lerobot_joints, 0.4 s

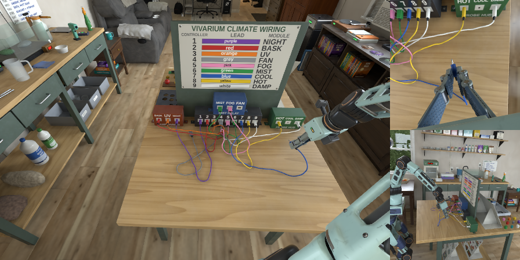R joints 62 33 33 107 0 32 -53, 508 -241 113, 34 13 -93, 31 -95 -2, 11. Torso joints 380. Base. Camera 2 138 669, 72 3 -70, 4 -100 0
{"j1.pos": 61.9, "j2.pos": 33.1, "j3.pos": 33.1, "j4.pos": 107.0, "j5.pos": 0.5, "j6.pos": 31.8, "j7.pos": -53.3, "grip.pos": 8, "t1.pos": 379.5, "forward.pos": 0.0, "left.pos": 0.0, "turn_left.pos": 0.0}

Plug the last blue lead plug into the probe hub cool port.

{"j1.pos": 46.4, "j2.pos": 42.5, "j3.pos": 21.0, "j4.pos": 88.4, "j5.pos": -1.9, "j6.pos": 33.2, "j7.pos": -35.1, "grip.pos": 0, "t1.pos": 379.5, "forward.pos": 0.0, "left.pos": 0.0, "turn_left.pos": 0.0}
